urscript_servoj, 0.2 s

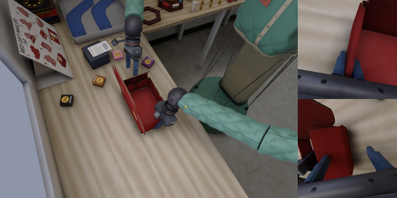R joints 80 52 -93 110 77 -52 66, 773 -151 900, 28 41 -87, -3 -90 -44, 87. L joints 86 39 -111 108 51 -63 80, 788 135 802, 43 2 -90, -5 -100 -5, 12. Torso joints 682. Base. Camera 1031 411 1694, -28 -41 -87, -87 49 5
servoj([1.3913, 0.8999, -1.6298, 1.9250, 1.3506, -0.9006, 1.1514]) # right
rq_move(53) # right
servoj([1.4956, 0.6817, -1.9448, 1.8765, 0.8850, -1.1068, 1.3908]) # left
rq_move(228) # left
set_torso([0.682])
set_base([0.000, 0.000, 0.0000])

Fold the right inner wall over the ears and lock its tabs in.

servoj([1.3479, 0.8864, -1.6103, 1.9105, 1.3571, -0.8256, 1.1585]) # right
servoj([1.4759, 0.6716, -1.9583, 1.8708, 0.8073, -1.1147, 1.4390]) # left
rq_move(233) # left
set_torso([0.681])
set_base([0.000, 0.000, 0.0003])
